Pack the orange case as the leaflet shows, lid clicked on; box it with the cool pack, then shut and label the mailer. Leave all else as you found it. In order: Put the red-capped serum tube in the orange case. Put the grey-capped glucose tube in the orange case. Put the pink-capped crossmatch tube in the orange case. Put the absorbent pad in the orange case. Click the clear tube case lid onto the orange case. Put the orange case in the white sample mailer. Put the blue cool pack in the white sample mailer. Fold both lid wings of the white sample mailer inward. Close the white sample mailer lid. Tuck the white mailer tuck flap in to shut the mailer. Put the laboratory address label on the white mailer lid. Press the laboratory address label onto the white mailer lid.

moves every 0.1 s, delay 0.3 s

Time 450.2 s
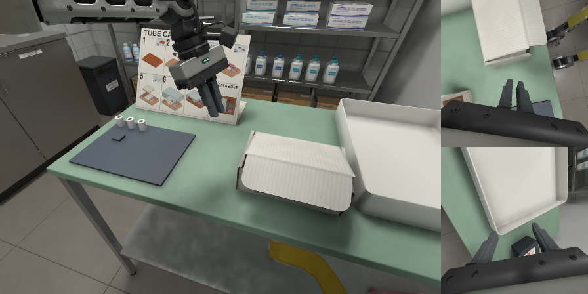C540 R640562298518584552526445579070e627535198 L499562351536592488430519431010e427505310 E513539

R449495519491500504500e500485545 L499509481509521475500
R449494520491499503504e497481546 L499508481511520475503
R449493520491499503500 L499509481512518474500
R449494519491500503503 L499509482513517474503
R450495519491500503500 L500511483515515474500
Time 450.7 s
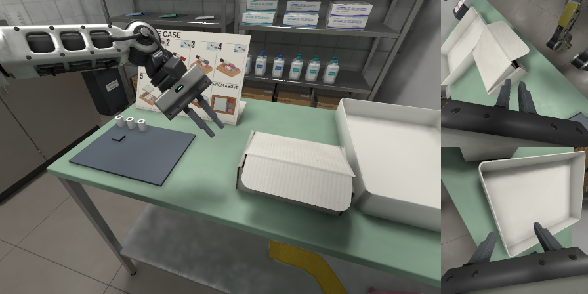C540 R612559309512592537529461587081e629529220 L499566341567571478426559468019e409521307 E513539

R450494520492500503504e480484548 L500511484516513473500
R449494519492500503500e475483547 L501512486517512472500
R449493519491500503504e471485546 L502514488518510472500
R449494520491500503500e467488545 L503515491518508472500
R449494520492500503504e464490542 L504515492518506473503
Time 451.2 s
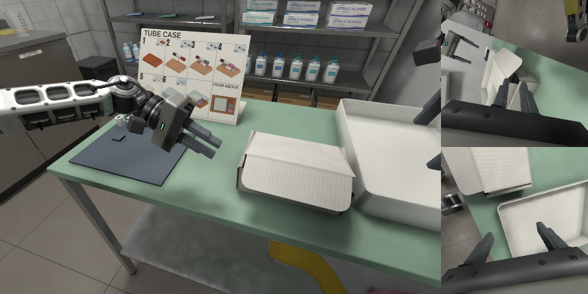C540 R585555319508597522531477592088e622520247 L499572331587540471460591506022e398538300 E513539

R449494519492500503500e461490538 L508515491517503475500
R452493518492500503500 L512513491514501479500
R462495514494500503500 L515508492509501488500
R474497510496500502500 L515503494
R488498505 L510500496
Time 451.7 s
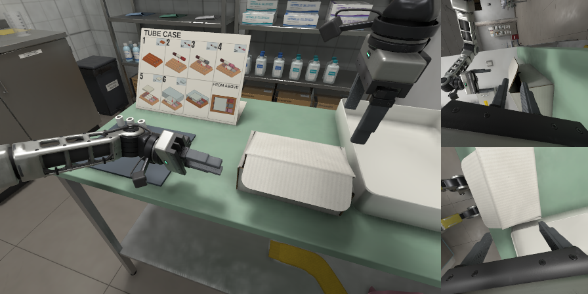C540 R558552329502600505532494595096e604513270 L502580326595505469508592538025e398556296 E513539

R496500501 L504500498500500500500
hold
hold
L509500497
L518500494e508501506
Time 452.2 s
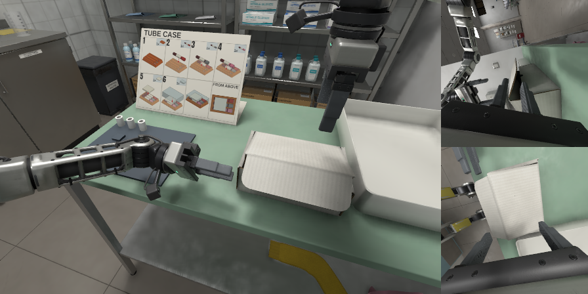C540 R548551333500600500532500595096e593512278 L507581324595500468515589543025e402562297 E513539

L522500492e510502507
L520500493e509503506
L513500496
hold
L500500500
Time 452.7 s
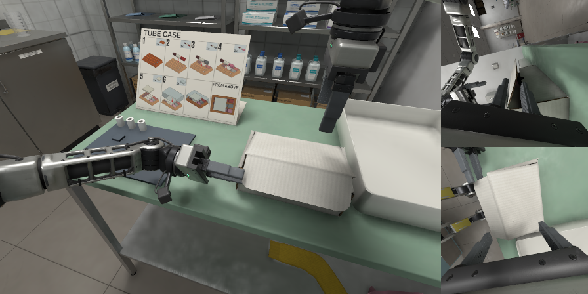C540 R548551333500600500532500595096e593512278 L514581322595500468515589543025e404562299 E513539

L500500500500500500475
hold
hold
hold
hold
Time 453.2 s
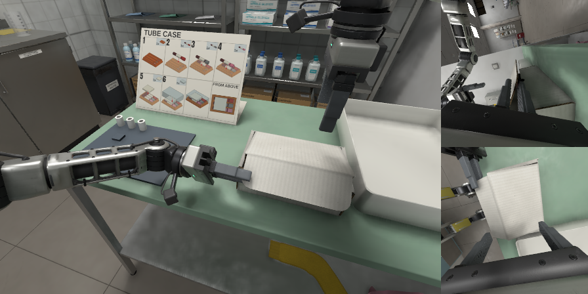C540 R549551333500600500532500595096e593512278 L516581321595500468515589543003e406563300 E513539

hold
L500498501499500500500
L500495501
L501491503
L501488504502500499500
L502487506505500498500
L503488508508500497500
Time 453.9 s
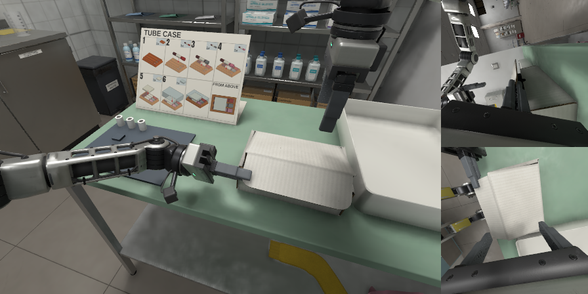C540 R548551333500600500532500595096e593512278 L516579321595500468514589542001e406562300 E513539

L503489510511500496500
L504490510513500495500
L504490511513499495500
L504490512513499495500
L504492512513500495500
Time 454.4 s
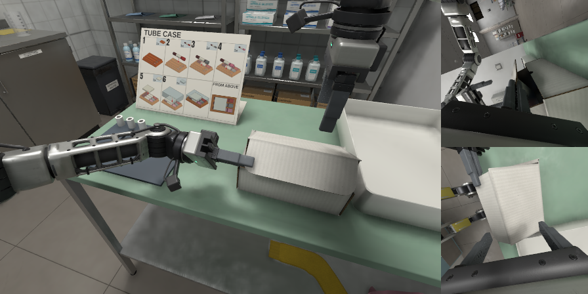C540 R548551333500600500532500595096e593512278 L518573325595500468518582554001e407561302 E513539

R500502500 L504493511513500495500
R500511500 L503494509511500496500
R500522500 L502495507508500497500
R500528500 L502497505505500498500
R500528500 L501497503503499498500
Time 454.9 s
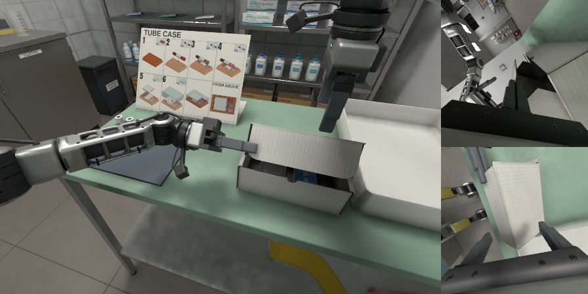C540 R548551333500600500532500595096e593512278 L520569331595500468524566571002e411561304 E513539

R500527500e504511501 L501498502502499498500
R500526500e504510500
R500516500e502505500
R500506500
hold
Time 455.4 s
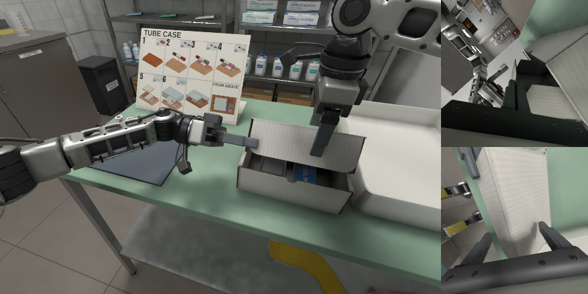C540 R549566333500600500532500595096e595518279 L520568333595500468525561576002e413561305 E513539

hold
R501501502
R501502504500500500482
hold
hold
L500499498500501499500
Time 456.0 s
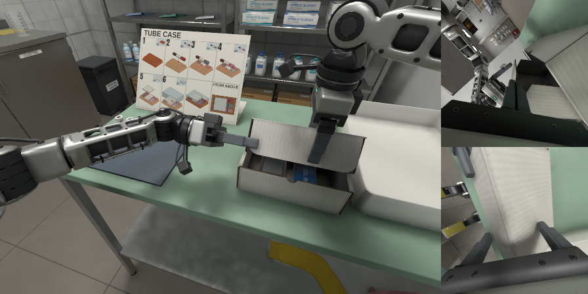C540 R549569333500600500532500595096e596520279 L520568333595500468525561576002e413561305 E513539

L500499498500501500510
hold
L498501501
L489501504
L480501508501500499497
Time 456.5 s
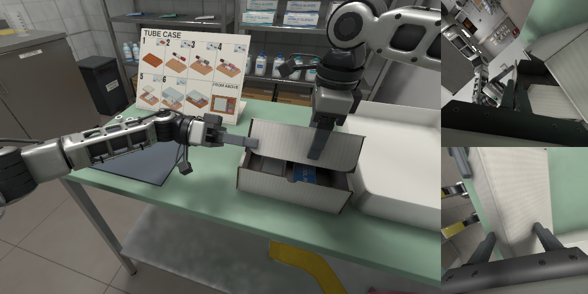C540 R549569334500600500532500595079e595520279 L520568333595500469525560576012e413561305 E513539

L478504511509500497500
L483507511518501495496
L493509510529501492500e504504501
L502511508535501490495
L506515506532501491500
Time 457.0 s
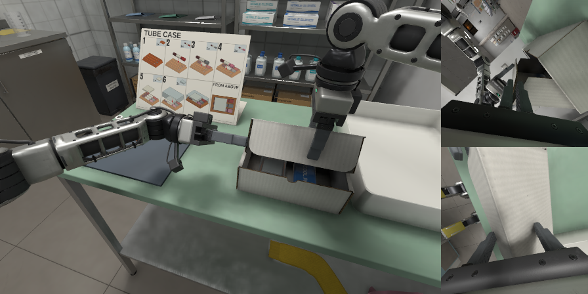C540 R549569334500600500532500595079e595520279 L514569336595500469526555579007e410561303 E513539

L507519503524500493500
L507520501513500496500
L506520499
L503515499
R500502501500500500490 L501509500
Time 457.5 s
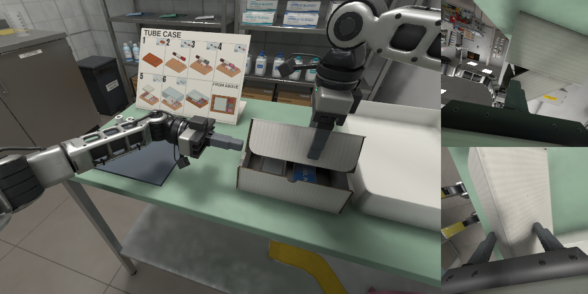C540 R549569334500600500532500595078e595520279 L514575340595502468532504595000e414566303 E513539

R501503502503500499490 L500504500
R501504502507501498490
R501505503510501497500
R501506503512500496495
R501508502514500495500
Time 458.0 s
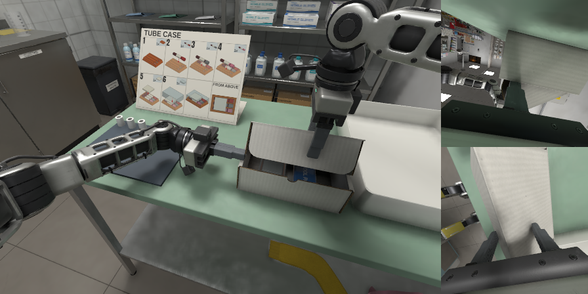C540 R549569334501600502532498595069e596520279 L515581340595502468532499595000e417569303 E513539

R500509500514500495500
R500507500509500497500
hold
hold
hold
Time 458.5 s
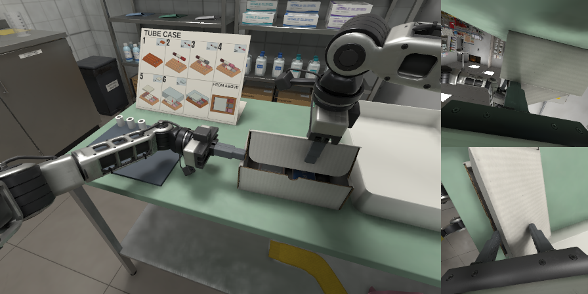C540 R549573335508597524531475592059e600520276 L515581340595502468532499595000e417569303 E513539

R500503501502501499500 L500503500
R500506500505501498500
R500508499507500498500
R500508499507500498500
R500507499507500499500e503499497
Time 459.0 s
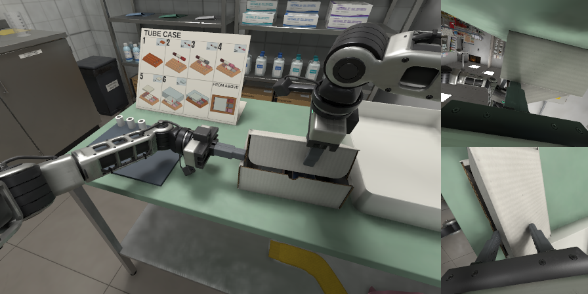C540 R549574334510595528531470590059e601520275 L515581340595502468532499595000e417569303 E513539

R500506500506500499500
R500504500
R500504500500500500505
R500503499494500501500
R499502497487498503512
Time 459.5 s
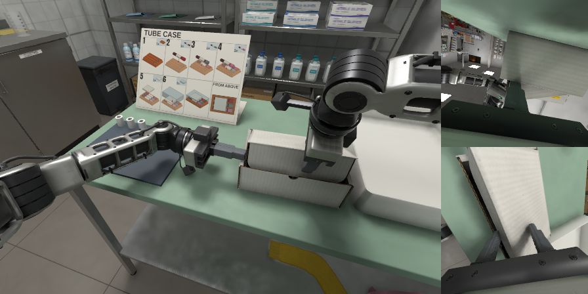C540 R549577334512591540529458586059e603521274 L515581340595502468532499595000e417569303 E513539

R499500495482497505500
R498499493480497506508
R498501492480497506500
R498502492481497505500 L499502500
R498507494488498503500 L496498501
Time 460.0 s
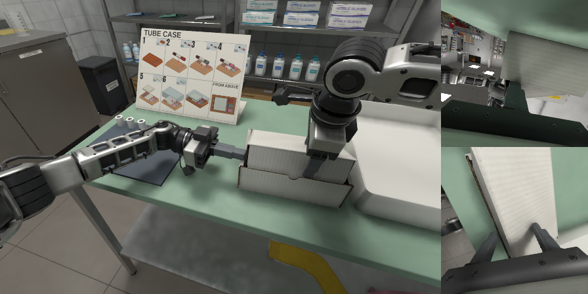C540 R548577332507597521528478593079e602521275 L515581340595502468532500595000e417569303 E513539

R499512496 L492494502498500503500
R499514497499500501500 L488488503492499509500
R500513498 L486486504483498517500
R500511499 L485487504475495525500
R500508499 L486489503470493530500
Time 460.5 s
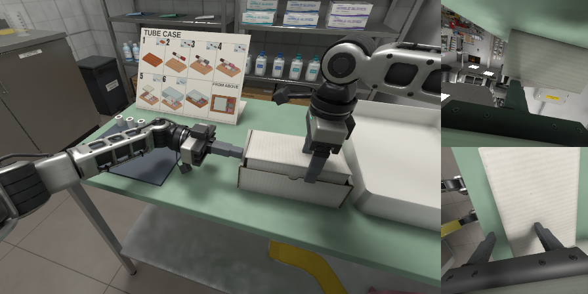C540 R548580329500600501526499597079e599524278 L513580340595504468532503595000e416568303 E513539

R500505499 L486489503468489531500e488458506
R500500499499500500483 L486489504468486532500
R502484499 L487489506469483532500
R506469498500500500494e503483495 L489489508470480531500
R523470493504500499500e517482483 L490488511472477530500
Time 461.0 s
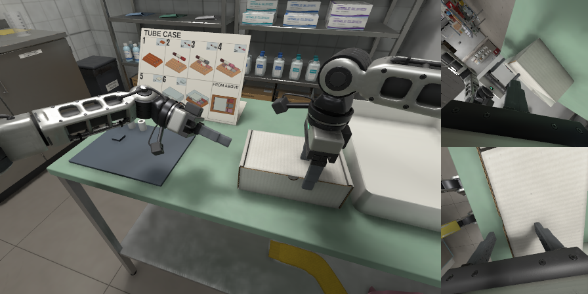C540 R548585328500600501526499597079e599527278 L505573342589535471504558581000e408551305 E513539

R540481487507501497500 L492488513473475530500
R551491484509501497500 L496488515475472530500
R552496483510500497500 L498489515478470529500
R553498483509500497500 L498490516480467528500
R553498483509501497500 L499491517482465528500e531465506
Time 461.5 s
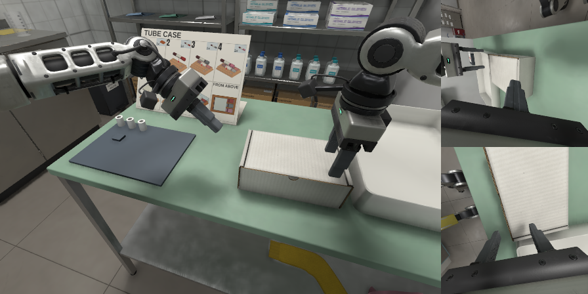C540 R559573324502600507527493596059e606521271 L500567347571567476441574531000e409531309 E513539

R553498483509501497500 L500491518485463527500e535465504
R553498482509501497497 L501491518488462525500
R552497483509500497500 L501491518491461524500
R552497483509500497500 L501491518493460524500
R553498483509501497500 L501491518497459523500
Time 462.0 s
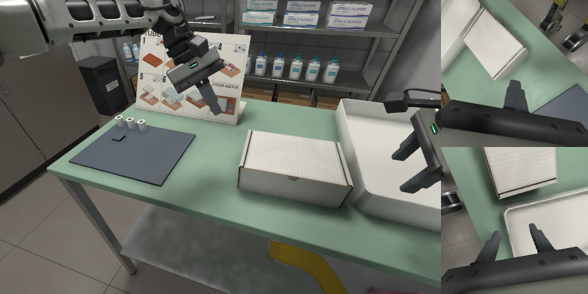C540 R588572315508597525527474593059e624524245 L499562356542590486414534462000e424513312 E513539

R553498482510501497500 L500491518500459521500
R552497483510501496500 L500491515502465517500
R552497483510501496500 L500494511502474512500
R553497483509500497500 L500497506501486506500
R553497482509500497497
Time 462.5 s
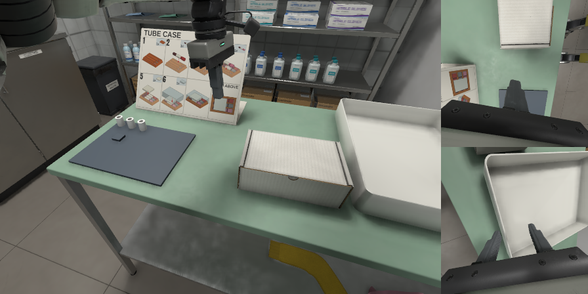C540 R616570305513590541526457586056e629531217 L500557366508600498457501410000e447503312 E513539

R552496482510501497497e491510468 Le500500500
R552496482510501497500
R552496483510501497500
R553497482509501497500
R553497482509500497500
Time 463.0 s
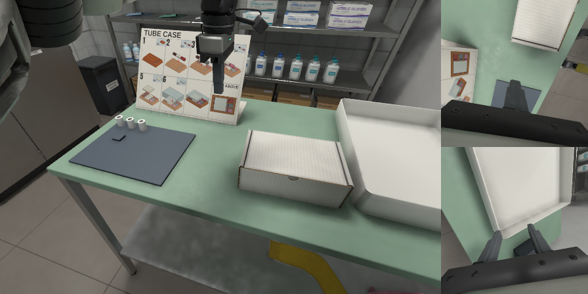C540 R644568296518580556523441577053e626536196 L500555368500600500474500403000e455503311 E513539

R552497482510500497500e496507492
R552496482510501497500e498508497
R552496482510501497500
R551502483509500497500
R547511485508500497500
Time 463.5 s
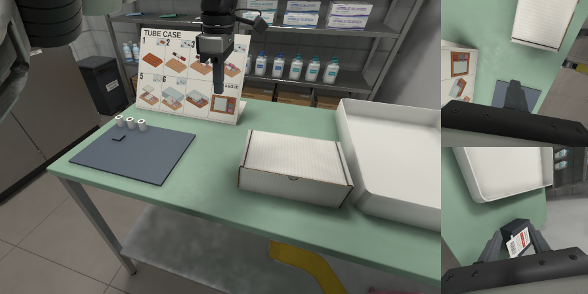C540 R672567286522568570521427565053e623539187 L500555368500600500474500403000e455503311 E513539

R532522490
R515530495502501499500
R504522499
hold
hold
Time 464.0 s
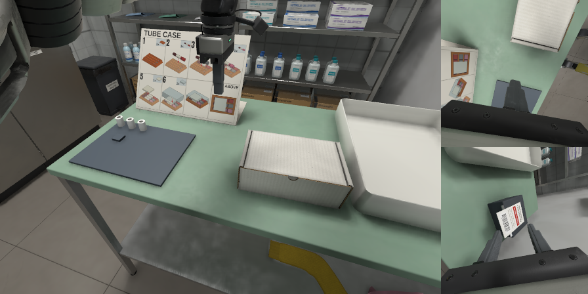C540 R695573279525558578518418555053e624540191 L500556368500600500474500403000e455503311 E513539

hold
R501507509499499500500
R503513518
R505515522
R506514519
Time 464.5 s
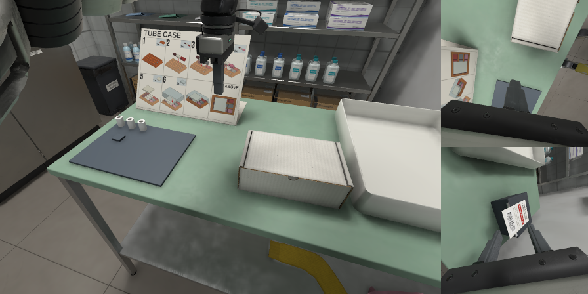C540 R695577279526557578518418554053e624541192 L500556368500600500474500403000e455503311 E513539

R504508511
R502503504
hold
R500500500500500500460
R500500500500500500460
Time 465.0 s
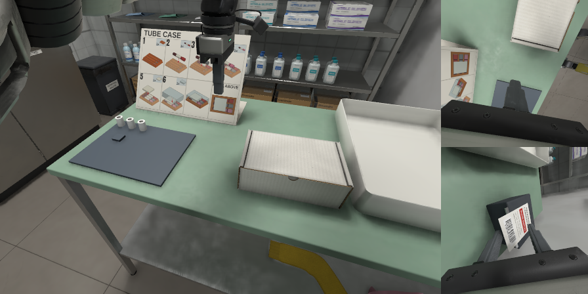C540 R697583288525558578518418555053e628537202 L500556368500600500474500403000e455503311 E513539

R500500500500500500464
hold
hold
hold
R500496500
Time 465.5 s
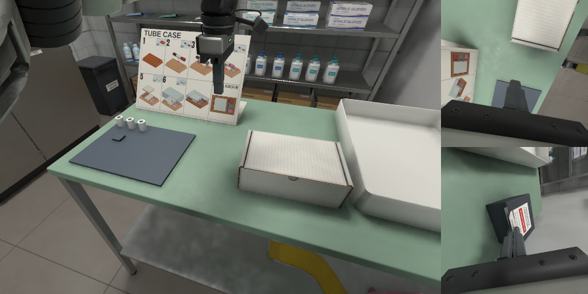C540 R697583288525558578518418555000e628537202 L500556368500600500474500403000e455503311 E513539

R500490501
R501482502
R501477503
R501472502
R499470501
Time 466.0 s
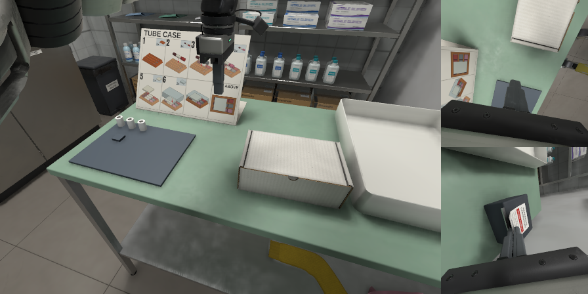C540 R697580288525558578518418555000e628537202 L500556368500600500474500403000e455503311 E513539

R492469503
R483471507501500500500
R471482517502500499500
R460495526502499499500
R454502530502499500500
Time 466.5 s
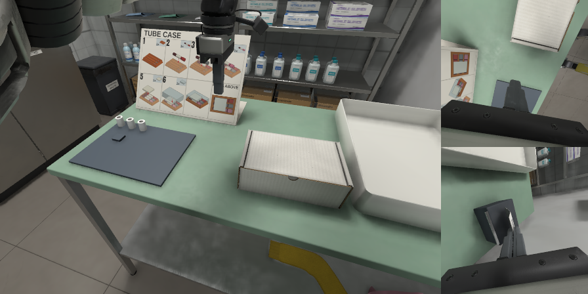C540 R695565290525558578518418555000e627536200 L500556368500600500474500403000e455503311 E513539

R453502531503499500500
R453502531
R453501531502500499500
R454501531503500499500
R453502530503499500500
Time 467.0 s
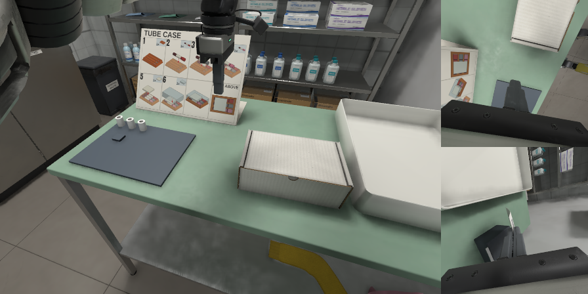C540 R674563304525554580516416552000e626538196 L500556368500600500474500403000e455503311 E513539

R453502528502499500500
R452501527502499500500
R451501525503499500500
R450502523
R449502521502500500500
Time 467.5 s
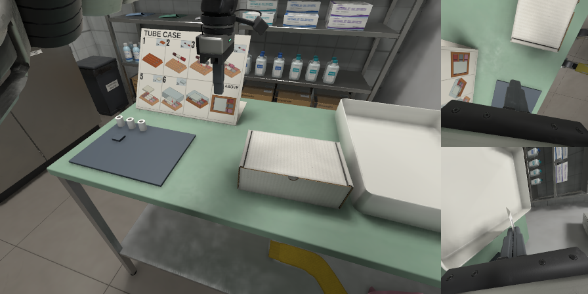C540 R648563320525551583514414549000e628535201 L500556368500600500474500403000e455503311 E513539

R448501519503500499500e502490529 Le500501500
R447501517
R448499515503499499500
R447502514502499500500
R447502514502500500500
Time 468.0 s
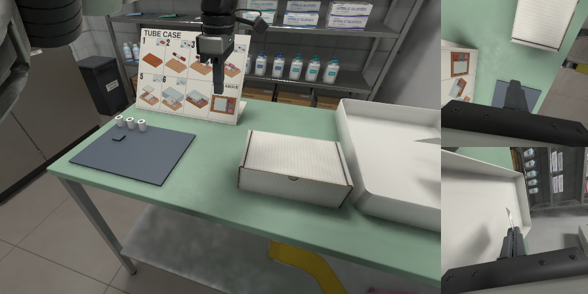C540 R621564331525546585513411545000e629532214 L500556368500600500474500403000e455503311 E513539

R446501514502500500500
R446501513502499499500e487492547
R446501512503499499500
R446502510
R445503507502500500500
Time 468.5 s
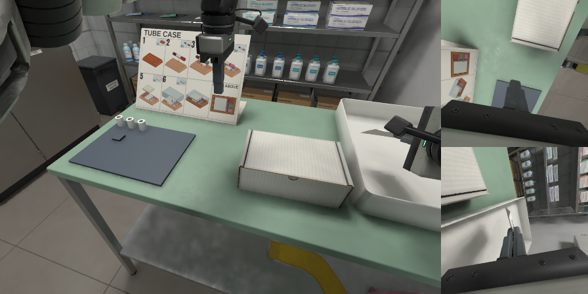C540 R592564339524543587512410541000e627528236 L500555368500600500474500403000e455503311 E513539

R445502504502499499500
R445503501502499499500e466501545
R446503499502500499500e462501543 L503502499
R445504498503499499500e458504540 L519511495
R447504497e457506535 L538521491
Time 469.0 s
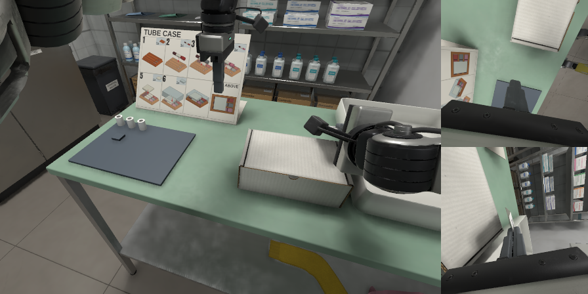C540 R563565343524539589510408538000e615527262 L500555368500600500474500403000e455503311 E513539

R459502497502500500500 L548524489
R473502498 L545523490501499500500
R486502499 L528515494
L510505498
R499500500500499500500 L500500500500500500500
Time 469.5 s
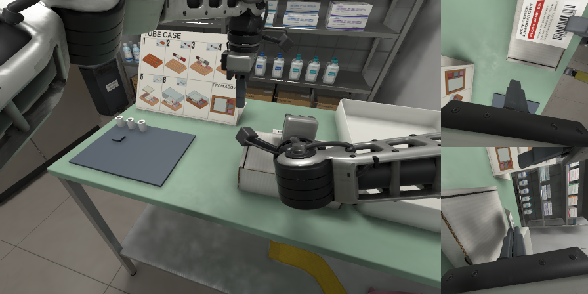C540 R537568342524535591509406534000e594530281 L515564364500600500474500403000e464507312 E513539

hold
L500500500
R500501499 L502501499
R499510496 L510506496
R498521492 L520512493
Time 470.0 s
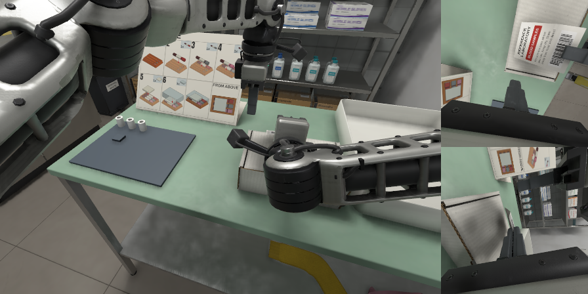C540 R535568342523535591509406534000e591531283 L520567363500600500474500403000e470510311 E513539

R498524491 L527518490
R498521492 L530520489
R498517493e495508502 L530521489e526523493
R499515495 L528521489e525525493
R500508498 L518521492e515518495
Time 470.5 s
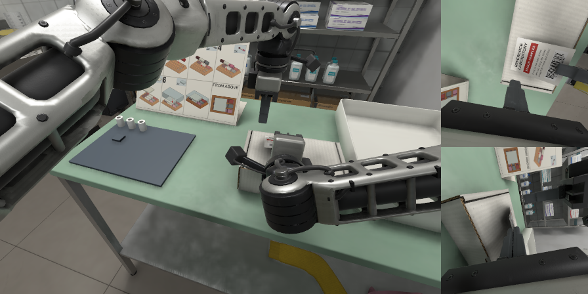C540 R534576339523535591509406534000e590535284 L529573360500600500474500403000e476514310 E513539

R500503499 L508519496
L502516499
L500513499
R500500500 L500507500
L500506500
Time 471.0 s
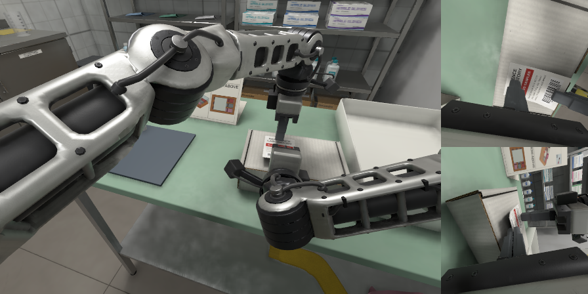C540 R534580337523535591509406534000e589537284 L539583356500600500475500403000e486523307 E513539

hold
hold
R500500500500500500512
hold
hold
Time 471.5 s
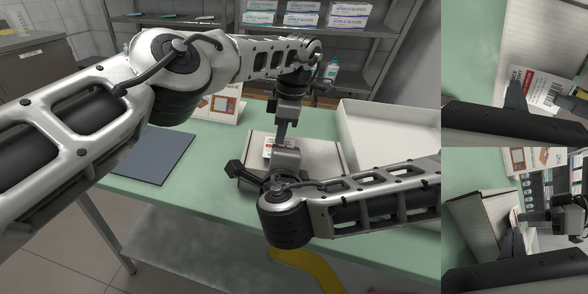C540 R534580337523535591509406534000e589538284 L539584356500600501475501403000e485524307 E513539

hold
R500500498499500500500
R499499494498500500500
R498497489496501501500
R496495483494501502500
